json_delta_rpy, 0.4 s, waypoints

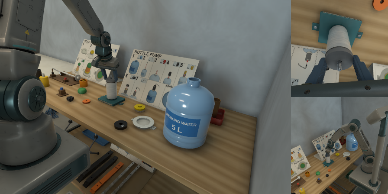R 541 148 137, 33 10 -94, -29 96 -1, 53. Base. Camera -71 -474 429, 76 49 -42, 56 -83 5

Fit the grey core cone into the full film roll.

{"arm": {"position": {"x": -0.5, "y": -0.2, "z": -2.3}, "grip": 0.67}}
